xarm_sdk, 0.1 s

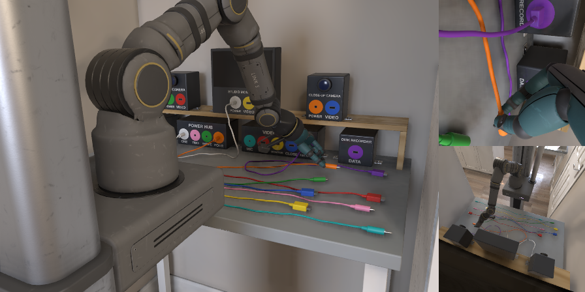R 572 -186 38, -4 -68 -73, 100 -1 -4, 0, tips 13 30 105, 14 46 105, 6 36 58. Base. Camera -379 -392 363, 84 46 -28, 47 -88 -3
arm.set_servo_cartesian([571.5, -186.2, 37.7, -176.6, 43.1, 91.7])
arm.set_gripper_position(0)
arm.move_thumb(12.8, 29.7, 104.7)
arm.move_index(13.9, 45.9, 105.4)
arm.move_middle(5.7, 36.5, 57.8)
base.move(0.0, 0.0, 0.0)

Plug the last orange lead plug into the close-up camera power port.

arm.set_servo_cartesian([549.0, -180.8, 44.2, -174.1, 41.4, 103.9])
arm.move_thumb(13.6, 34.7, 102.9)
arm.move_index(14.6, 41.2, 103.8)
arm.move_middle(5.7, 36.5, 57.7)
base.move(0.0, -0.1, 0.0)
